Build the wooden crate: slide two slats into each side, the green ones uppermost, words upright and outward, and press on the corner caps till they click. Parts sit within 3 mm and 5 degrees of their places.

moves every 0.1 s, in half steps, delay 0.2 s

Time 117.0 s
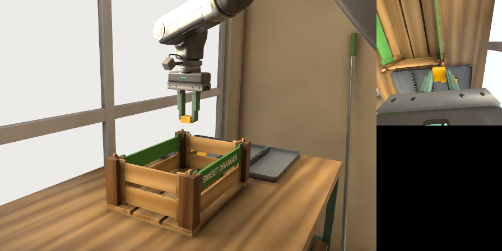C512 R498545472500600500414500551031e540450397

R499508496
hold
R504498499501500502500
hold
hold
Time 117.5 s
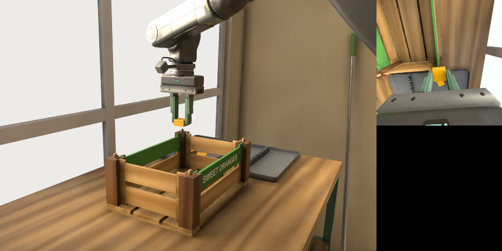C512 R496547471500600500414499550031e539451397

R502506499
R504514499
R504520499
R504522499
R502524499
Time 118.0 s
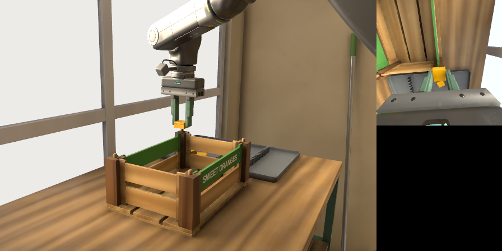C512 R497550471500600500414499550031e539452398

R502524499
R502524499
R502528499
R502530499
hold
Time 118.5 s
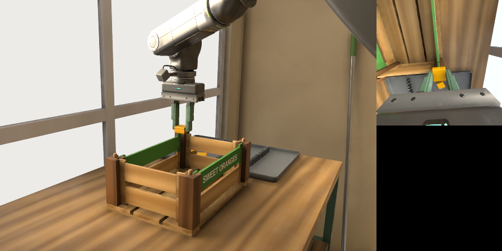C512 R497552471499600501414499550031e538453399

hold
R502518499
R502508499
R502500499
R502494499
R502492499
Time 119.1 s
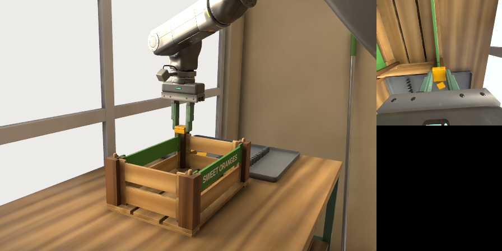C512 R497552471500600500414499550031e538453399

hold
hold
R502494499
R502496499500500500515
hold
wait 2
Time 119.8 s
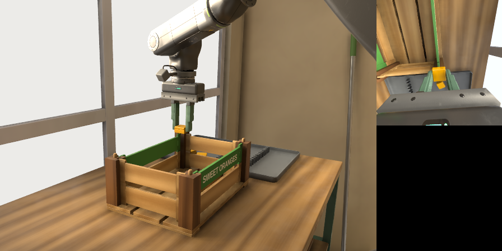C512 R497552471499600500414499550037e538453398

R501498497
R501488497
R502472499
R504450501500502500500
R505436503500508500500
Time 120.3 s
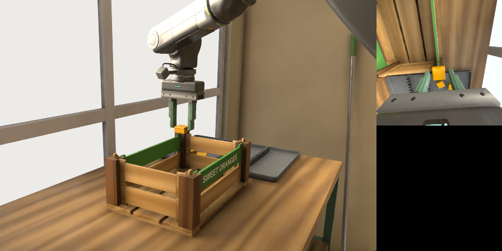C512 R497549472500600500414499550046e539452398

R509442510500516500500
R514462519500526500500
R519492528500538500500
R523518535500546500500
R526536536500550500500
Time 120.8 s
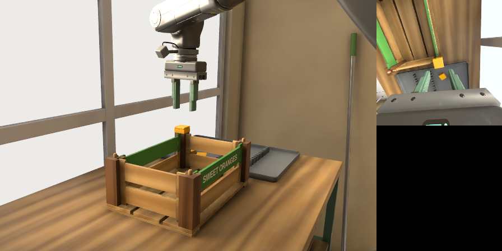C512 R499538476500600501425499566046e542450398

R526540538500552500500
R526542538500554500500
R524544538500552500500
R524544538500552500500
R526542536500552500500
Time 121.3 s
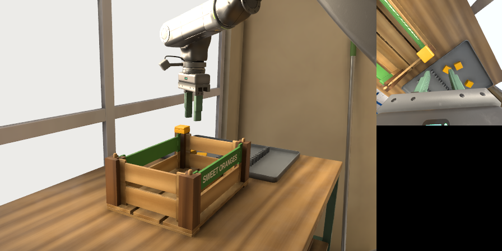C512 R506549486500600500464500593046e542459407

R523542535500550500500
R523540533500546500500
R518542526500538500500
R514540519502528499500
R507532510503516501500
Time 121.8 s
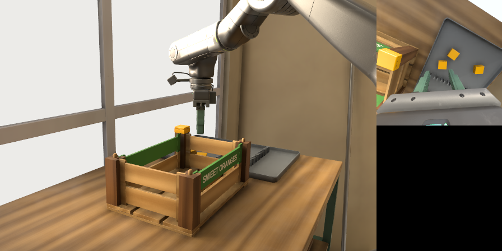C512 R511561495500600499507501600046e543470415

R503520503
R502508499500500500500
R501502497
hold
hold
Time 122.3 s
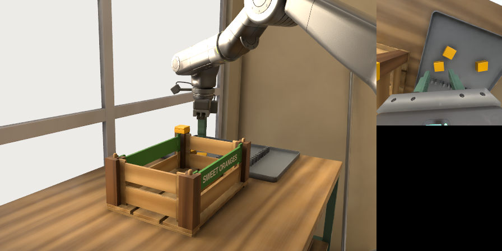C512 R512566497500600500515500599046e543473416

hold
R501506497
R501518497
R502536499
R502546499
R502546499
R501538497
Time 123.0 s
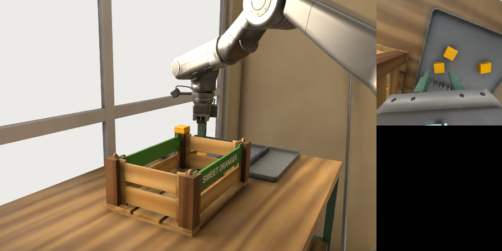C512 R512572497500600500514500599046e542477418

R501524497
R501516497
hold
hold
R502496499500500500460
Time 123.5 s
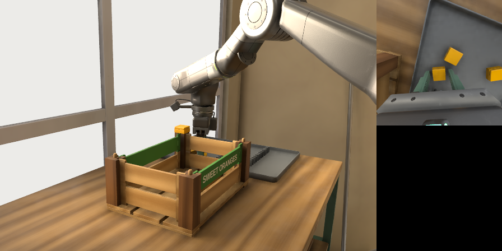C512 R512580497500600500514500599046e542480419

R502498499500500500460
R501498497500500500460
R501498497501500502460
hold
hold
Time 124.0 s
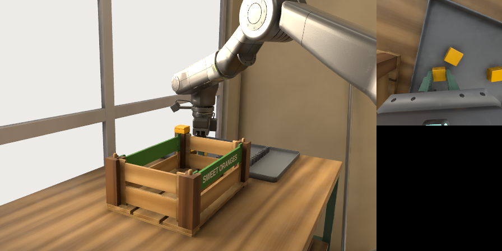C512 R512580497500600500514500599031e542480419

hold
hold
R502486499
R501468497
R499442496
R498424492
